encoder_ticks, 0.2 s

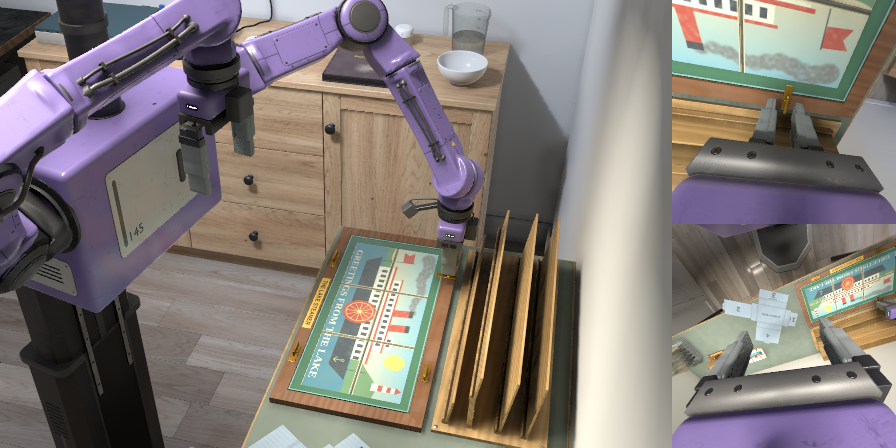R joints 147 30 85 110 104 119 -140, 291 -44 504, 0 0 -100, 0 100 0, 94. L joints 121 51 11 93 -52 -45 38, 465 441 42, 0 1 -100, -19 98 1, 24. Torso joints 844. Base. Camera 837 -778 1068, -37 72 -59, 89 45 -1
3716,2392,3018,3294,3230,3399,457,94,3428,2629,2170,3104,1460,1537,2478,24,844,0,0,2048

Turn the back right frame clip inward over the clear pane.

3716,2392,3017,3294,3229,3399,456,94,3439,2598,2202,3141,1447,1514,2416,24,844,0,0,2048
